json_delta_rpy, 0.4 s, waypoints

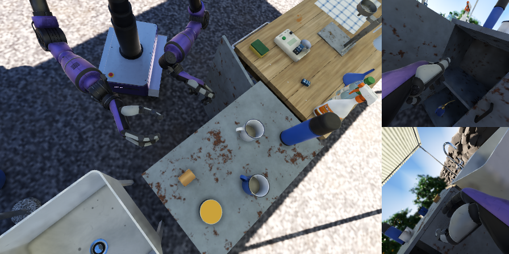R 855 368 866, 2 100 -1, 100 -2 0, 66, tips 27 36 217, 37 128 219, 7 128 219, -22 129 213, -48 132 191. L 616 579 607, 81 23 -54, 27 -96 0, 0, tips 112 -168 139, 41 -140 183, 8 -147 194, -23 -137 185, -41 -65 95. Camera 1107 442 1710, -30 10 -95, -8 99 13

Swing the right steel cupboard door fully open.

{"right": {"position": {"x": -1.1, "y": 0.6, "z": -107.1}, "rotation": {"roll": 0.5, "pitch": 0.2, "yaw": -0.1}, "thumb": {"thumb_x": 0.1, "thumb_y": -0.1, "thumb_z": 0.0}, "ring": {"ring_x": 0.0, "ring_y": -0.1, "ring_z": 0.0}, "little": {"little_x": 0.1, "little_y": 0.5, "little_z": 0.0}}, "left": {"position": {"x": -1.2, "y": 0.1, "z": -106.0}, "rotation": {"roll": 0.2, "pitch": -0.1, "yaw": 0.1}, "index": {"index_x": -0.2, "index_y": 0.1, "index_z": -0.1}, "middle": {"middle_x": 0.0, "middle_y": 0.1, "middle_z": -0.1}, "ring": {"ring_x": 0.0, "ring_y": 0.7, "ring_z": 0.6}, "little": {"little_x": 0.0, "little_y": 0.1, "little_z": 0.0}}}
